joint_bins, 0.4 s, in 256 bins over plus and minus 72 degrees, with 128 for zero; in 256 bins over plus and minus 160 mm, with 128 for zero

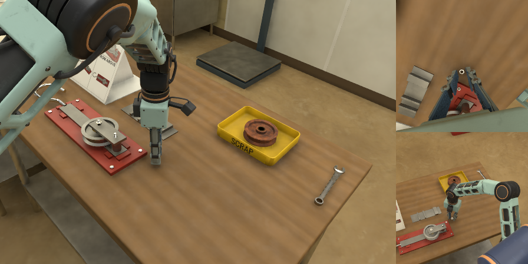R joints 19 45 42 99 -37 51 -95, 529 102 27, 0 1 -100, -71 -70 0, 25. Torso joints 374. Base. Camera 129 -385 619, 58 51 -63, 69 -72 6

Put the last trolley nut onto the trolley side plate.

128 129 127 128 127 127 128 45 128 128 128 128
